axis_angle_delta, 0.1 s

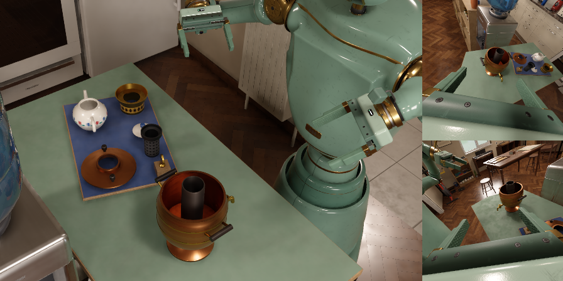R 383 -233 347, 39 84 -38, 90 -44 -5, 110. L 441 217 389, 69 -45 -57, -53 -85 2, 110. Base. Camera 1164 635 1147, -49 -52 -70, -76 64 6

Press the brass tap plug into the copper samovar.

right position: 0.1 -0.1 0.0; rotation: 0.62 -0.29 -0.73 0.1
left position: 0.1 -0.1 0.0; rotation: 0.77 0.60 0.20 0.1
base: -1.0 -0.2 3.8
